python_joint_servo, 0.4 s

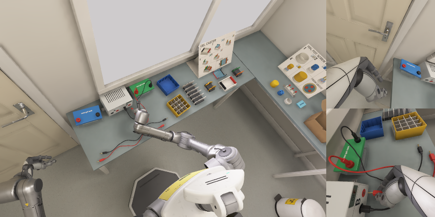R joints 28 7 -38 92 -4 -97 165, 673 -80 822, 66 35 -66, -14 -81 -57, 0, tips 17 41 133, 17 63 135, 7 48 68, -11 47 60. L joints 9 62 10 110 79 -81 65, 567 461 1021, -2 -72 -70, -83 -38 41, 10, tips 15 -32 134, 16 -69 135, 7 -46 79, -11 -43 71. Torso joints 754. Base. Camera 238 218 2029, 25 -37 -89, -54 -82 18
right.servo_j([0.491, 0.123, -0.662, 1.598, -0.066, -1.691, 2.872])
right.gripper.move(0.000)
right.move_thumb(0.017, 0.041, 0.133)
right.move_index(0.017, 0.063, 0.135)
right.move_middle(0.007, 0.048, 0.068)
right.move_ring(-0.011, 0.047, 0.060)
left.servo_j([0.164, 1.076, 0.176, 1.921, 1.377, -1.420, 1.127])
left.gripper.move(0.010)
left.move_thumb(0.015, -0.032, 0.134)
left.move_index(0.016, -0.069, 0.135)
left.move_middle(0.007, -0.046, 0.079)
left.move_ring(-0.011, -0.043, 0.071)
torso.move(0.754)
base.move(0.000, 0.000, 0.000)

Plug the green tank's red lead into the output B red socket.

right.servo_j([0.515, 0.117, -0.649, 1.563, -0.049, -1.682, 2.865])
right.move_thumb(0.021, 0.077, 0.115)
right.move_index(0.024, 0.026, 0.115)
left.servo_j([0.164, 1.076, 0.176, 1.920, 1.377, -1.420, 1.126])
left.move_thumb(0.016, -0.032, 0.134)
left.move_index(0.016, -0.068, 0.135)
left.move_middle(0.007, -0.047, 0.079)
